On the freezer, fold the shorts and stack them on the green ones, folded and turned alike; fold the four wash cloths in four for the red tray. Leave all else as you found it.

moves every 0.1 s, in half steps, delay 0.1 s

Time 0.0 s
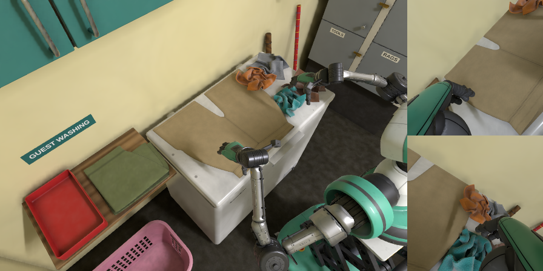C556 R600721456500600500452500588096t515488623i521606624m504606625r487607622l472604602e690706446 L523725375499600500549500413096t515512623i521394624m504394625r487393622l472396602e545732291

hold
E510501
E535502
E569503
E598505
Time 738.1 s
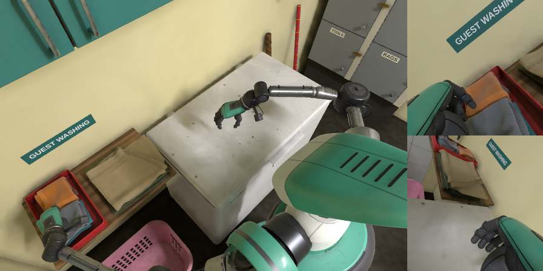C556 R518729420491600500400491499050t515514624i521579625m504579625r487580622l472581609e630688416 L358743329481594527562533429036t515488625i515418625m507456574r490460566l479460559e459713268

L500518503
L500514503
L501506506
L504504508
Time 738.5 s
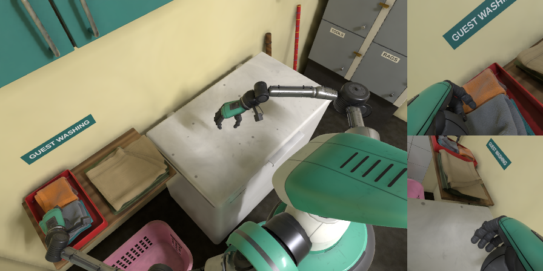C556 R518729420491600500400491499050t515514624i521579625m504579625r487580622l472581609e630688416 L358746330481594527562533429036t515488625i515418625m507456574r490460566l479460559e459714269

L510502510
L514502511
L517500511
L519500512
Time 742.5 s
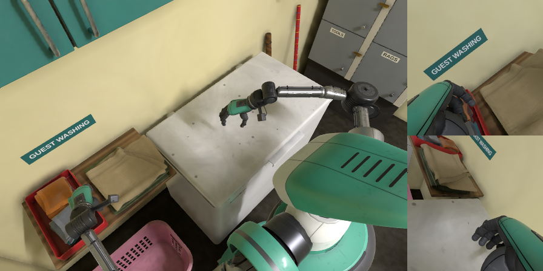C556 R525725420491600499403491520064t515507624i521587625m504587625r487587622l472589609e637685414 L397722340495597523556521420045t515494625i515412626m507456574r490460566l479460559e463707247

R525486504497520500500t500498500i500502500m500502500r500502500l500501500 L556486513496506495500
R524486505497518500500t500493500i500507500m500507500r500507500l500505498 L557486514496504495500t500505500i501495500
R524486508497518500500t500498500i500502500m500502500r500502500l500502499 L559488515496504495500
R523486510497518500500t500493500i500506500m500506500r500506500l500506498 L558488517498504496500t500505500i500496500
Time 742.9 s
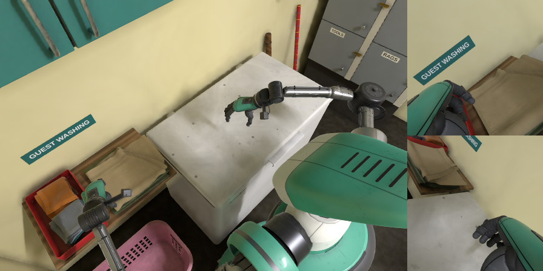C556 R530722422490599498406491534075t515502624i521592625m503592625r487593622l473593608e642684412 L410719342499598520554517417053t515500625i515406626m507456574r490460566l479460559e464706245

R524486511497518500500t500497500i500502500m501502500r500502500l500503499 L558488517498506496500i500497500
R525488509499518502500t501494500i500506500m501506500r500506500l500505498 L558490517498506496500t500504500i500496500
R526488512499518502500t501498500i500503500m500503500r500503499l500502499 L559490518498504496500t500503500i500497500
R526488512496516502500t500496500i500505500m500505500r500505499l500504498 L559488518498504496500t500503500i500497500
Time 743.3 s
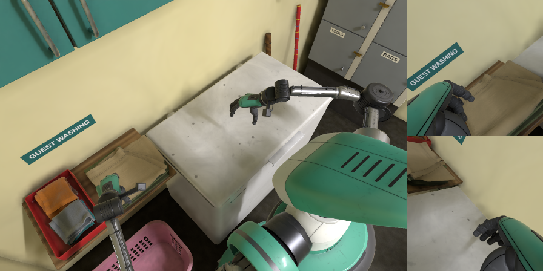C556 R536719424488599498412491547086t515496624i521598625m504597626r487598622l472598606e647684410 L423717346502598519551515415061t515505625i515401625m507456574r490460566l479460559e464705244

R527486514496516502500i500502500 L559488518498504496500t500503500i500497500
R529486512498518503500t500496500i500504500m500504500r500504500l500503498 L561492519498504496500t500503500
R529488512498518503500i499502500 L563492520498504496500t500503499i500498499e494488505
R530490513498516503500t500496499i499503499m500504499r500504500l500503499 L564490522498504496500t500503499i500497499e492488507
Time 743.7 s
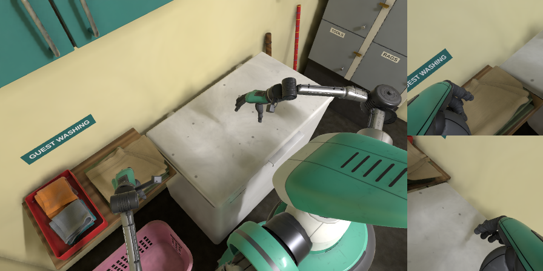C556 R541716427486599497419490558095t515492624i521602625m504602626r487602621l472601604e652683407 L436715350505598517549512414065t515508624i515400626m507456574r490460566l479460559e463703245

R530490513498516503500m500503500l500501500 L563492523i500496498
R529488515498516503500t500496499i500503499m500504500r501504500l500501500 L562492525500504497500t500503499i500494498
R529490515498514503500l500502499 L559494522
R518492509499510502500 L537496514500502497500
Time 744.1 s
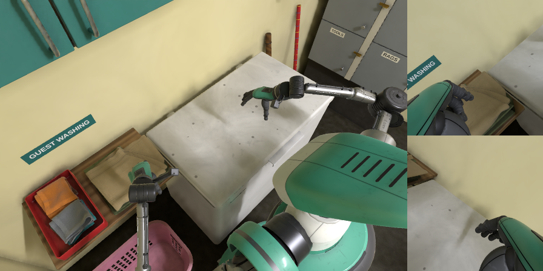C556 R548714430483598497427489567096t515488623i521605624m504606625r488607621l472603603e658683404 L449714355507598516548511413070t515512623i515398625m507456574r490460566l479460559e462704248

L514498505
hold
hold
hold
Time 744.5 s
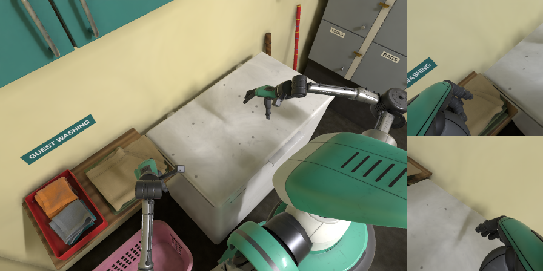C556 R548714430483598497428489568096t515487623i521605624m504606625r488607621l472605602e658683403 L451714356508598516547510413071t515512623i515397624m507456574r490460566l479460559e461704249

hold
hold
hold
hold
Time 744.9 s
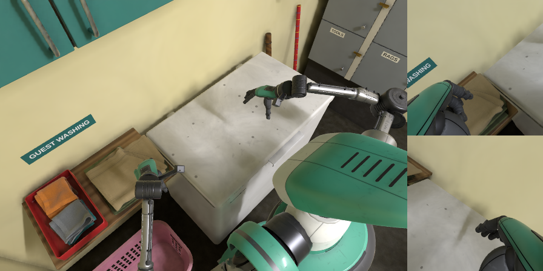C556 R548714430483598497428489568096t515487623i521605624m504606625r488607621l472605602e658683403 L451714356508598516547510413071t515512623i515396624m507456574r490460566l479460559e461704249

hold
hold
hold
hold
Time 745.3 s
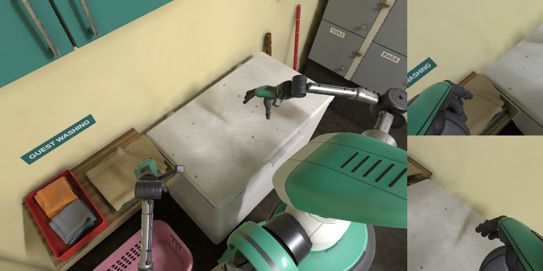C556 R548714430483598497428489568096t515487623i521605624m504606625r488607621l472605602e658683403 L451714356508598516547510413071t515512623i515396624m507456574r490460566l479460559e461704249

done
